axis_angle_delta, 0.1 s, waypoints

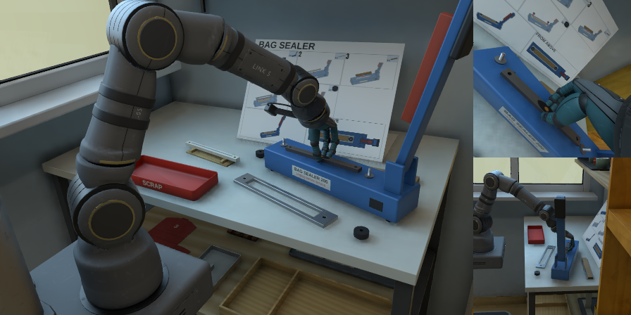R 515 -176 74, 0 0 -100, 97 -24 0, 11, tips 13 26 104, 17 50 105, 4 51 105. Base. Camera -280 -479 484, 75 50 -43, 53 -85 -7

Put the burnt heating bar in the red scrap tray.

position: 0.0 0.0 1.2; rotation: -0.32 -0.48 0.82 0.7; gripper: 0.0; thumb: 0.1 1.2 -0.3; index: 0.0 -0.8 -0.3; middle: 0.0 -0.4 -0.2
base: 0.0 0.0 0.0
